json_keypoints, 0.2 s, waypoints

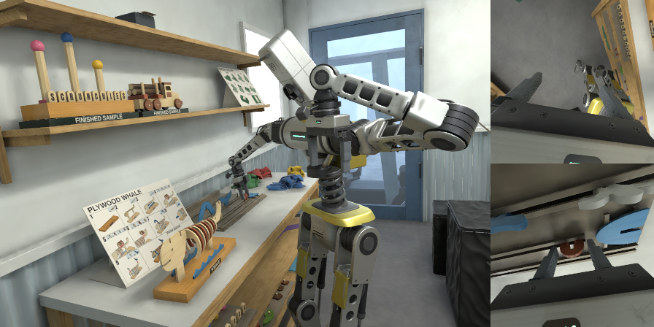R 46 -686 43, -15 16 -98, -75 -66 1, 56. L 248 328 390, 0 0 -100, 0 -100 0, 110. Base. Camera 756 973 553, -40 -90 -18, -91 41 -9
{"right": {"points": [63.3, -705.4, 160.3, 74.1, -661.5, 42.9, 17.4, -711.4, 43.3]}, "left": {"points": [248.2, 328.1, 510.0, 248.1, 263.0, 390.1, 248.2, 393.0, 389.9]}, "base": [0.0, 0.0, 0.000]}

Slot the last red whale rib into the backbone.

{"right": {"points": [63.2, -705.1, 152.4, 74.1, -661.4, 34.9, 17.5, -711.4, 35.4]}, "left": {"points": [248.2, 328.2, 510.1, 248.2, 263.1, 390.2, 248.2, 393.1, 390.0]}}
